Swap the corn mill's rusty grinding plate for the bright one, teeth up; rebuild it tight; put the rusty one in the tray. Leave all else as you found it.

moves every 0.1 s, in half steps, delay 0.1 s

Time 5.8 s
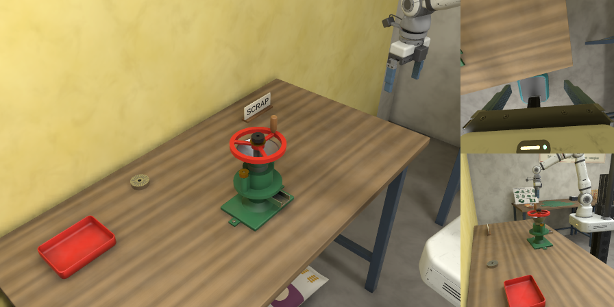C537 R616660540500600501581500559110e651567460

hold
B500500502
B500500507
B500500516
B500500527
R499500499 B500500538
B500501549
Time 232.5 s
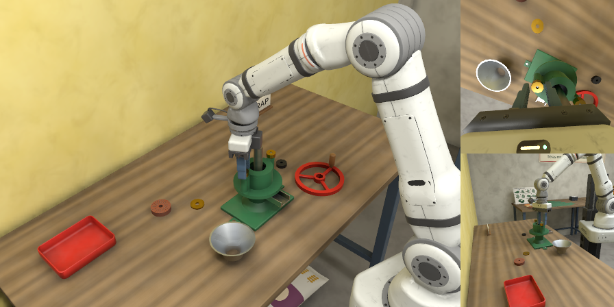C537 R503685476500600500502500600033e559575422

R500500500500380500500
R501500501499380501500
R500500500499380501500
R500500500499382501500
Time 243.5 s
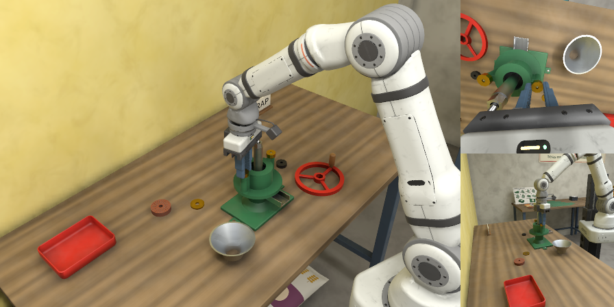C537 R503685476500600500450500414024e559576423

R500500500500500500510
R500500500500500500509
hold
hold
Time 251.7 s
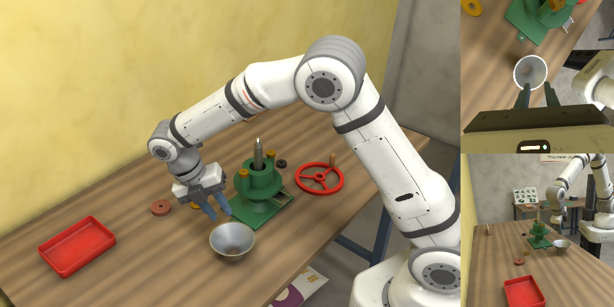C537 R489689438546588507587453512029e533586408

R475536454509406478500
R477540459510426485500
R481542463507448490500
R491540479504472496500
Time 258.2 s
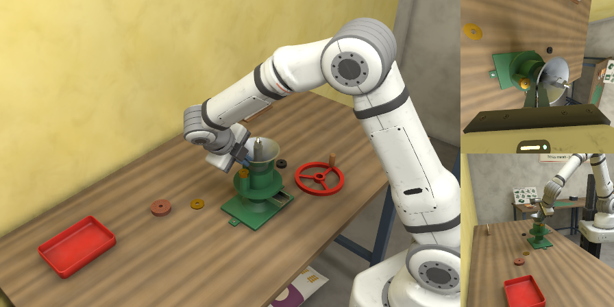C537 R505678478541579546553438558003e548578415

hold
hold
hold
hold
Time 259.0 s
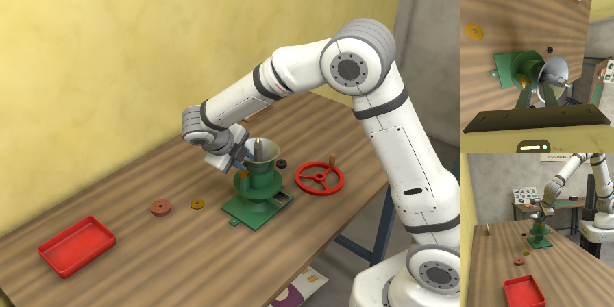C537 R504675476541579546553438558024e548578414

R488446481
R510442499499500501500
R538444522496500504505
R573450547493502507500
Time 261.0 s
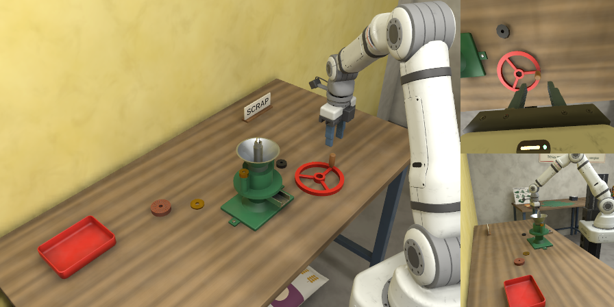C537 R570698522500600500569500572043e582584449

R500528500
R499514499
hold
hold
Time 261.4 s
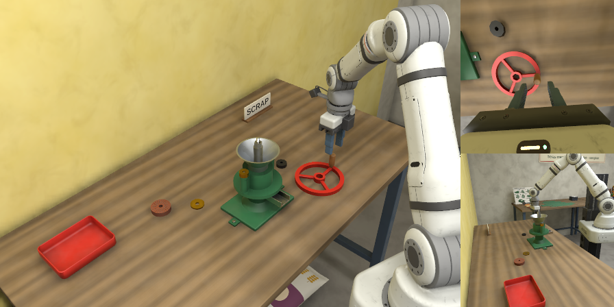C537 R570702522500600500569500572043e582585451

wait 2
R499518501
R499536501
R500556500
R500562500
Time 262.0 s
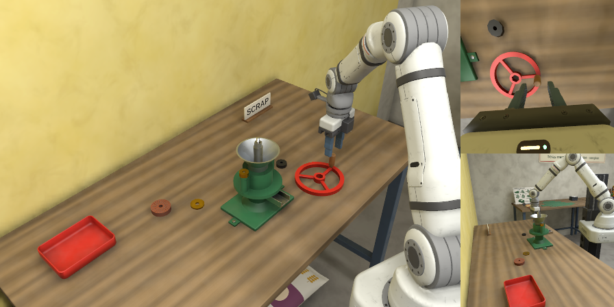C537 R570707522500600500569500572043e581588454

R500554500
R500540500
R500520500
hold
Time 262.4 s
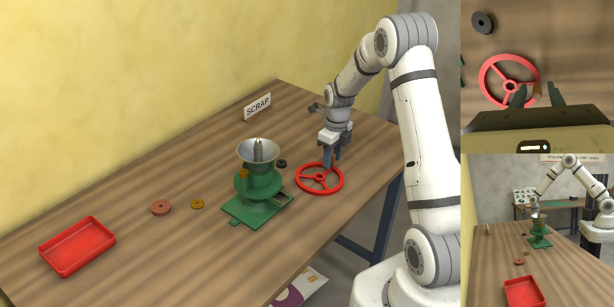C537 R570717522500600500569500572043e581592459

hold
R500500500501500501460
R500500500501500501460
R500500500500500500460
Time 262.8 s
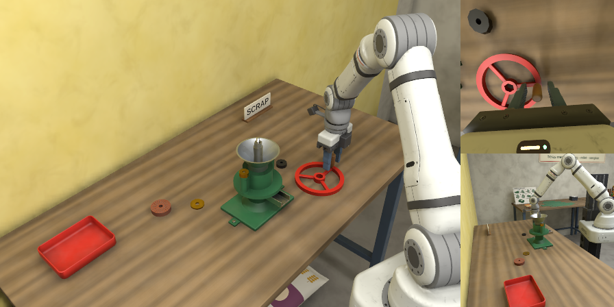C537 R570717522500600500569500572043e581592459

R500498500500500500460
hold
hold
hold
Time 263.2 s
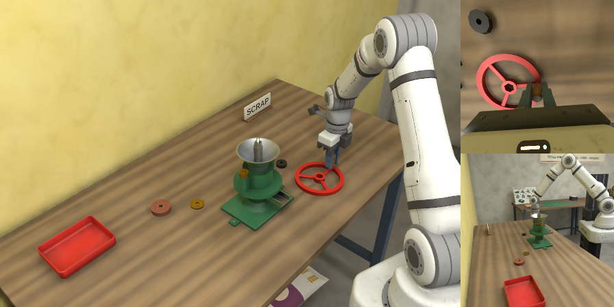C537 R570717522500600501569500572018e581592459

hold
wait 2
R500484500
R499466499
R499434499
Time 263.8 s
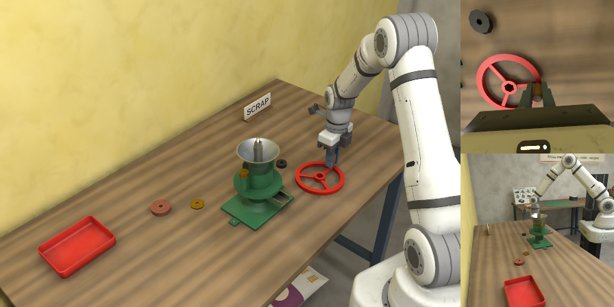C537 R570714523500600501569499572017e581590457

R496408499
R492384497499500501500
R483374491
R473372487
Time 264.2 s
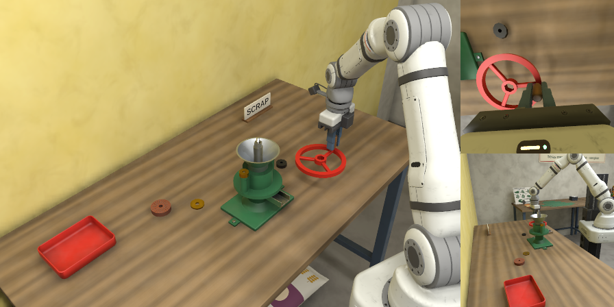C537 R568693522500600501569500573017e582582446

R464372482
R452378474
R441384468
R427398462
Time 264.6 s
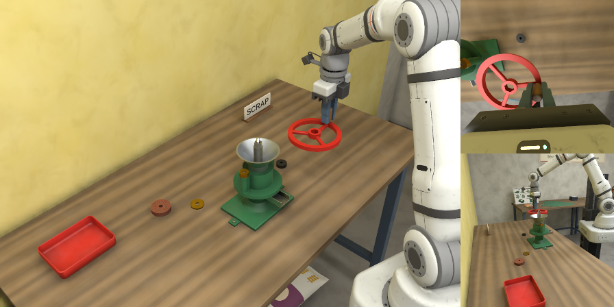C537 R559669516500600501569500572017e581575433

R417408457
R405426450
R398440446
R396466444
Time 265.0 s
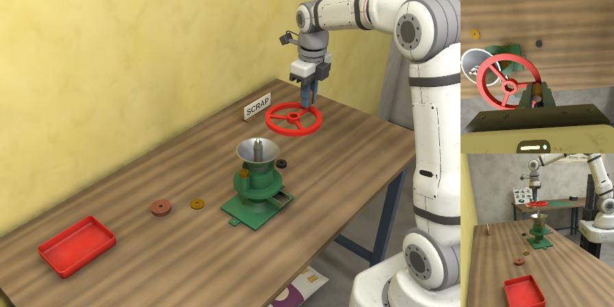C537 R541653507500600501569499572017e578571424

R403486449
R422512459
R444528471
R471542484
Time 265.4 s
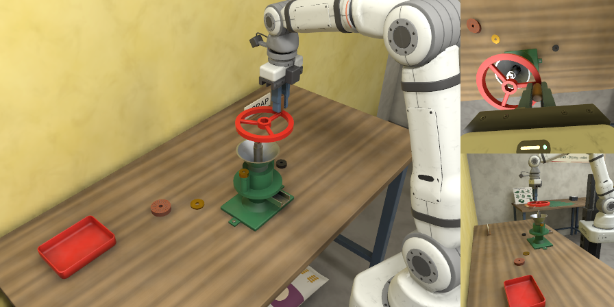C537 R525654498500600501569499572017e573571422

R489542494
R499534499
R500520500
R500508500
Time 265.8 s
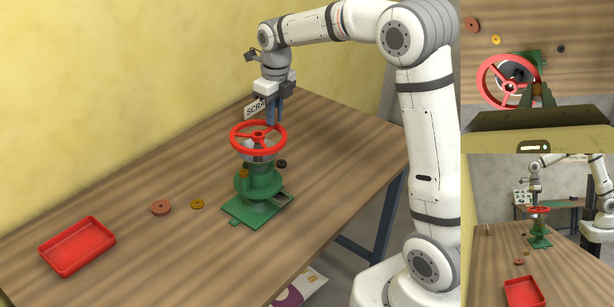C537 R523661497500600500569500572017e571572424

hold
hold
hold
R500500500
R500502500
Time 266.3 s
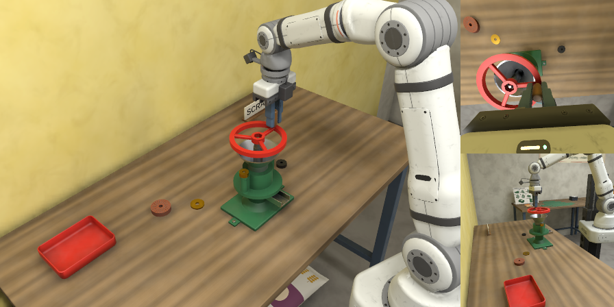C537 R523662497500600501569500572017e571572424

R499508499
R500510497
R500508500
R500506500
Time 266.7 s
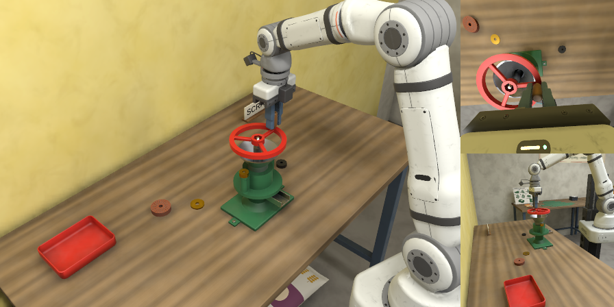C537 R523664497499600500569500572017e571573425

hold
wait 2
R500496500
hold
R500494500
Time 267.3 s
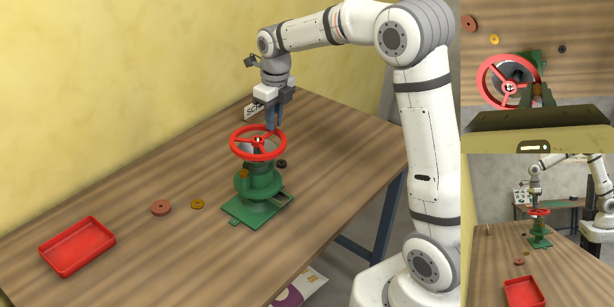C537 R523664497500600500569500572017e571573425

hold
hold
hold
R500504500
R500510500
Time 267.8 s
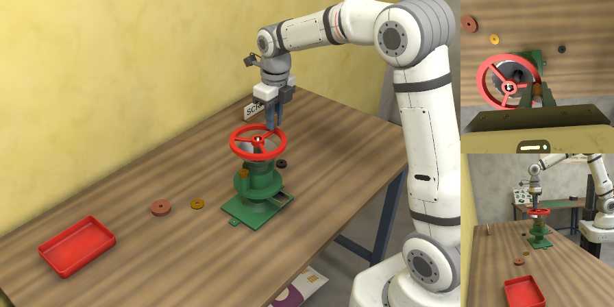C537 R523664497500600501569500572017e570573425

R499512499
R500508497499500499517
R500504497
R500500500
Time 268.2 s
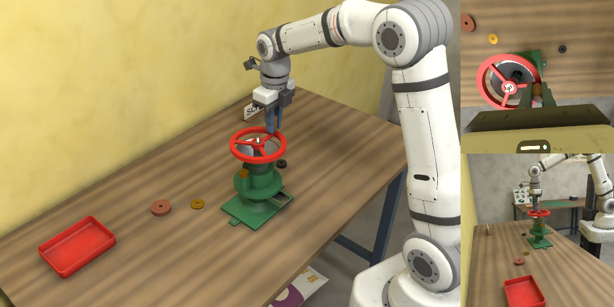C537 R523666497501600500569499573018e570573425

hold
hold
hold
R500498500
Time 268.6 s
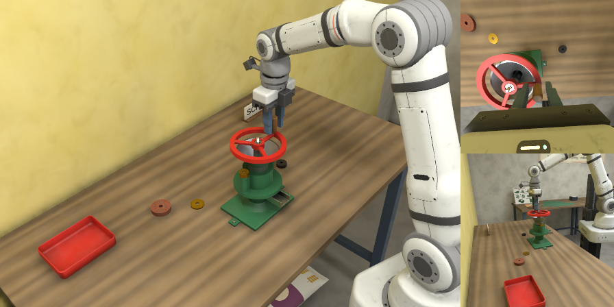C537 R523666497500600500569500573034e570573425

R500484500
R500466500
R500444500
R496432499
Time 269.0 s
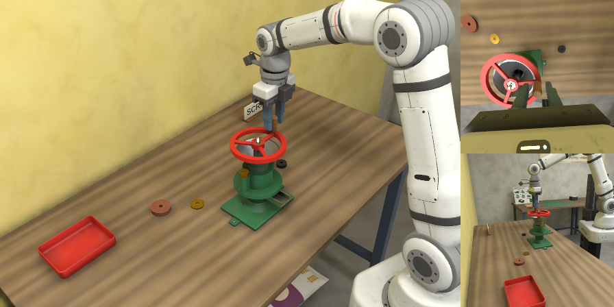C537 R523660497500600500569500572034e571572424

R482434495
R462450492500500500505
R430474487
R400494483500500500511
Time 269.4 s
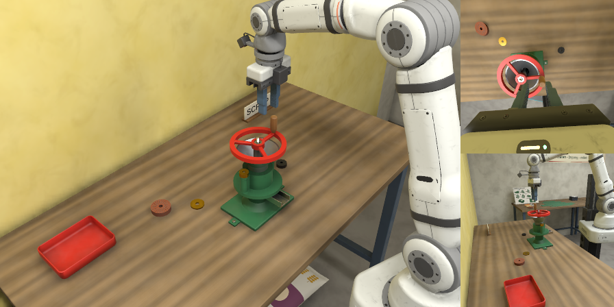C537 R516650496500600500569500572039e569573423

R382520478
R379542478500500500507
R386566479
R394582480500500500505
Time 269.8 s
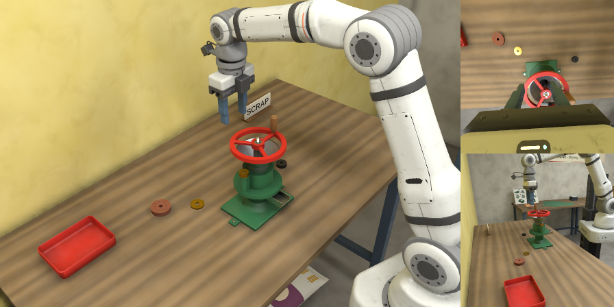C537 R492657491501600500569499572052e556579427

R408598483
R422610486
R439622489500500503500
R452626491
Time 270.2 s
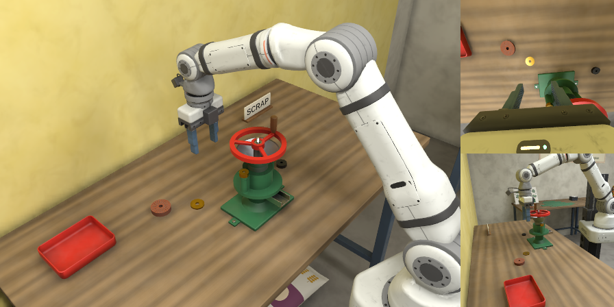C537 R475679488501600500569499572057e542589433

R469624494
R479618495
R489598497
R496576499
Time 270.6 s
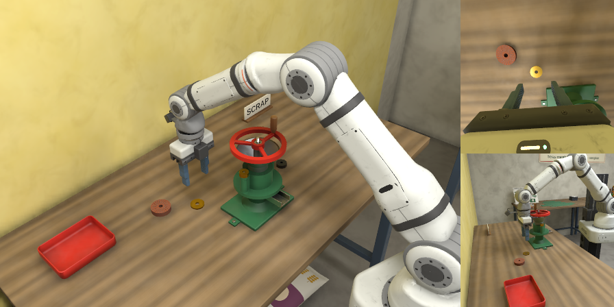C537 R470702487500600500569500572057e533598437

R500548500
R500532500
R499514501
hold
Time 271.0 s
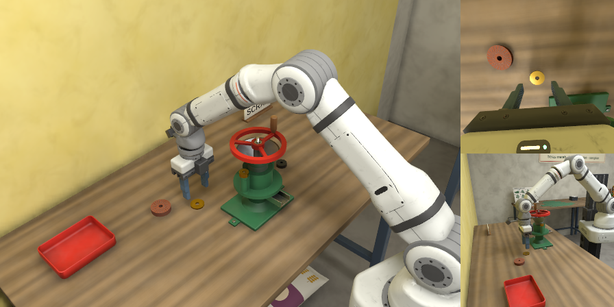C537 R470710487500600500569500572057e531602439

hold
hold
R501512499
R501528499
R501542499
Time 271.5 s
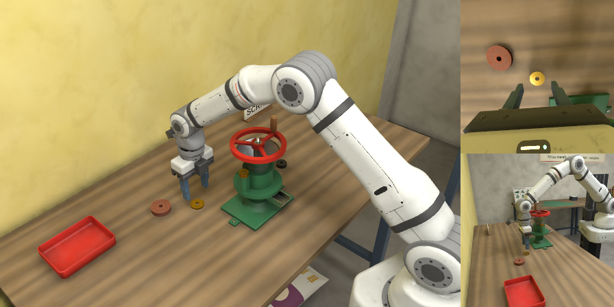C537 R470711487500600500569500572057e531603439

R500548500
R501542499
R500530500
R500514500
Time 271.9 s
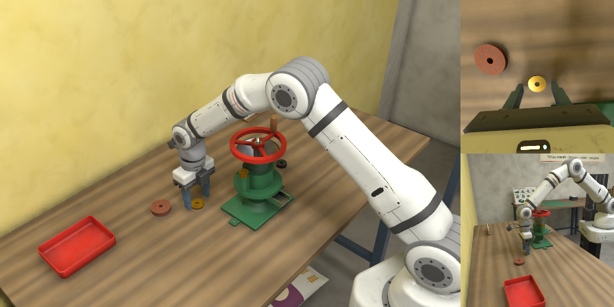C537 R470720487500600500569500572057e528607441

hold
hold
R500498500500500500460
R500498500500500500460
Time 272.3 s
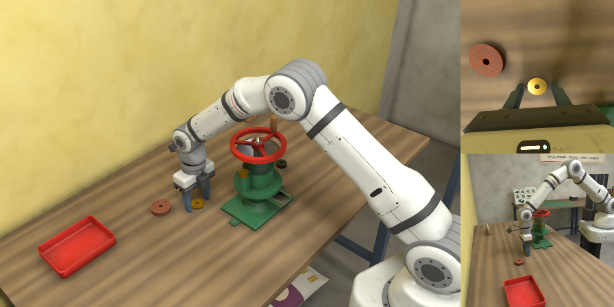C537 R470721487500600500569500572057e528607441

R500500500500500500460
R500500500500500500460
R500500500500500500460
hold
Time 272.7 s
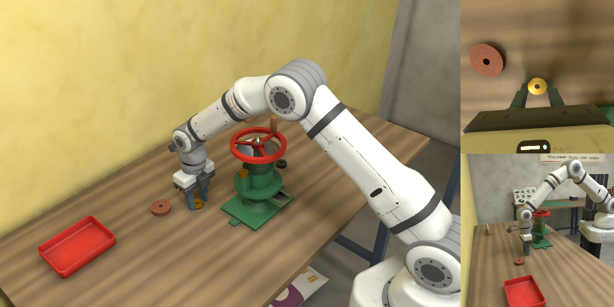C537 R470721487500600500569500572039e528607441

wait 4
R500502500
hold
hold
R500486500
R500468500
R501436501
R503412500
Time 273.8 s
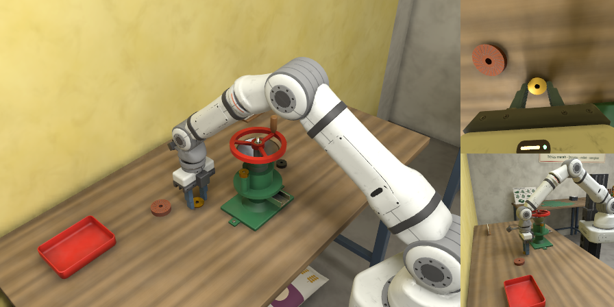C537 R470717487500600500569500572039e530604440

R507388502
R514376500
R524370499
R533372499
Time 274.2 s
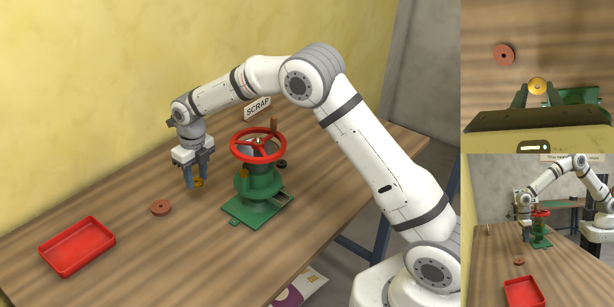C537 R473691487500600500569500572039e538593434

R544376499
R557382498
R572392497
R586404497
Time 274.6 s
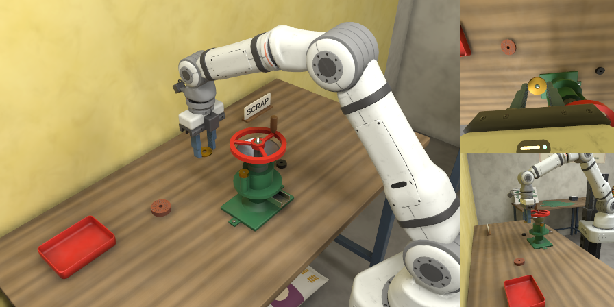C537 R482670487500600500569500572039e551581428

R600424498
R608446496
R599478496
R582504499
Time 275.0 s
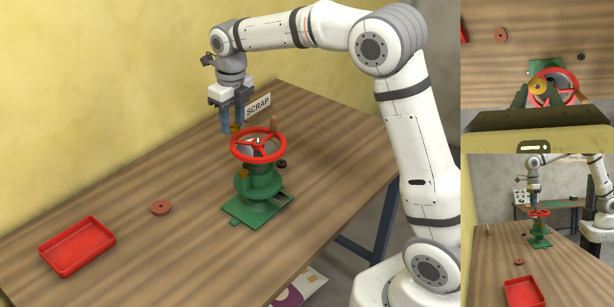C537 R504656486499600500569500572039e565573420

R555526500
R530532499
R511530500
R503522500
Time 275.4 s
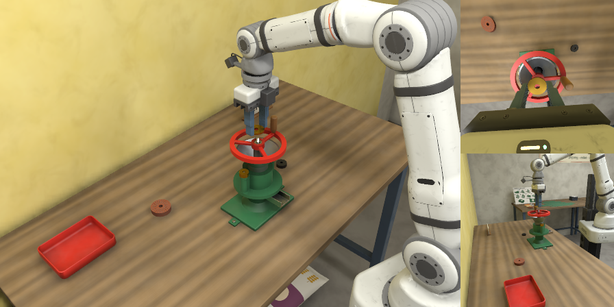C537 R512661486500600500569500572039e569571419

R500512500
hold
hold
R500500500
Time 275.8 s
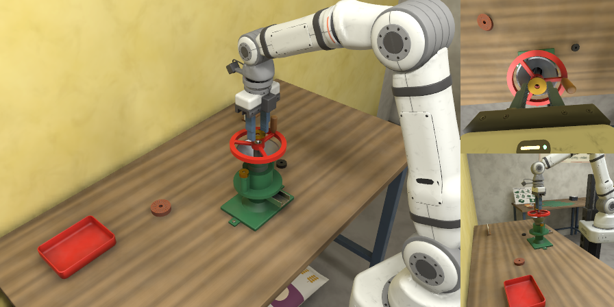C537 R512663486500600500569500572039e568572420

hold
R500502500
R500506500
R500514500
R500520500
R500522500
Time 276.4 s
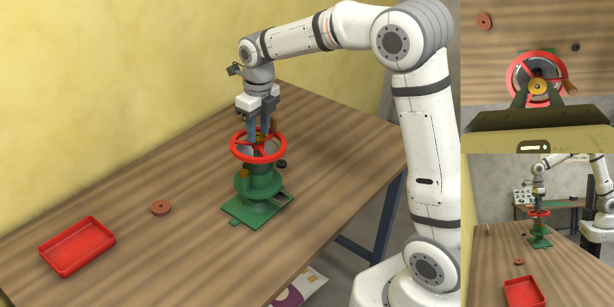C537 R512665486500600500569500572039e568572420

R501518499
R501510499
hold
hold
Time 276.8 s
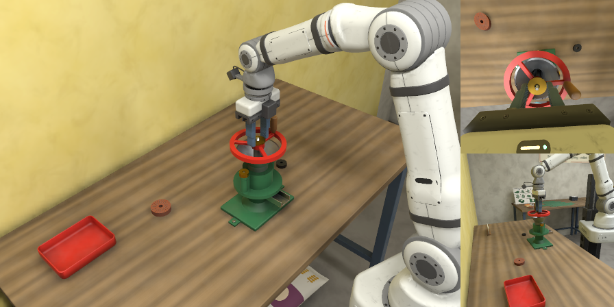C537 R512667486500600500569500572039e567572421

R500504500
R500500500499500499513
hold
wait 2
R501496499
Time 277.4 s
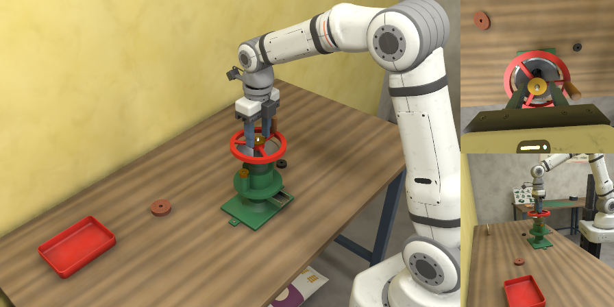C537 R512667486500600500569500572052e567572421

R500482500
R501464501
R504440510
R509424521
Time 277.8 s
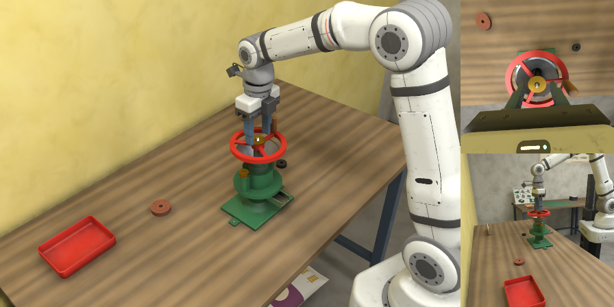C537 R513662486500600500569500572052e569572420

R519430543
R531448564
R541480586500498500500
R546512597500498500503
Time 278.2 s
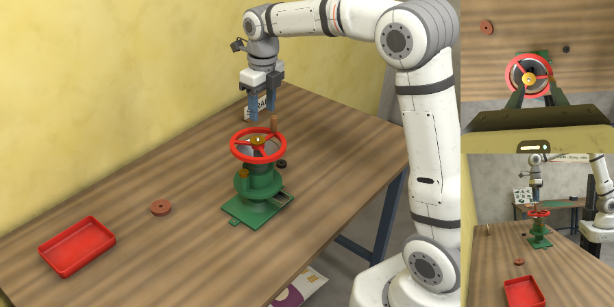C537 R517650496500600500569500572052e570573424

R546548600
R545576596
R539600584
R534614570
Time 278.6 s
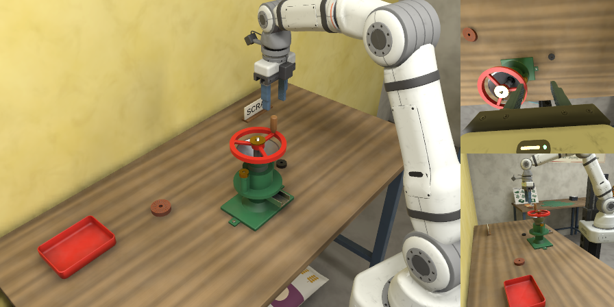C537 R526660516500600499568500573055e568580439

R526626553500498500500
R520632541
R514632529503498500500
R510624519
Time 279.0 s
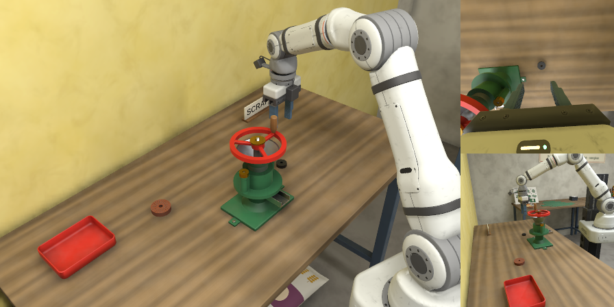C537 R532686527500600499568501574055e565590452

R505600509
R504578504500500500500
R501552501
R500534500
